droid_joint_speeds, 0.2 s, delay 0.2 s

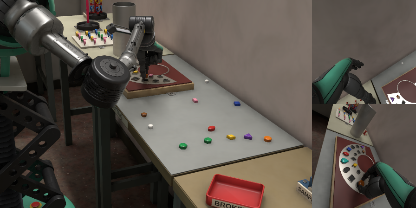R joints 55 49 -55 119 62 -64 5, 463 -66 60, 2 2 -100, 59 81 2, 7, tips 15 31 125, 15 62 126, 7 44 69, -10 41 61, -21 40 55. L joints 104 29 -56 86 60 -103 45, 587 119 370, 0 0 -100, -100 0 0, 96, tips 15 12 123, 21 -106 124, 4 -106 125, -12 -107 122, -28 -104 102. Torso joints 216. Base. Camera -35 -1288 563, 37 83 -42, 92 -39 3

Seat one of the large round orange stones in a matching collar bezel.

[-0.04, -0.01, -0.02, -0.02, -0.05, 0.05, -0.01, 1.00, 0.000, 0.000, 0.000, 0.000, 0.000, 0.000, 0.000, 0.000, 0.000, 0.000, 0.000, 0.000, 0.000, 0.000, 0.000, 0.00, 0.00, 0.00, 0.00, 0.00, 0.00, 0.00, 0.00, 0.000, 0.000, 0.000, 0.000, 0.000, 0.000, 0.000, 0.000, 0.000, 0.000, 0.000, 0.000, 0.000, 0.000, 0.000, 0.000, 0.000, 0.000, 0.00]
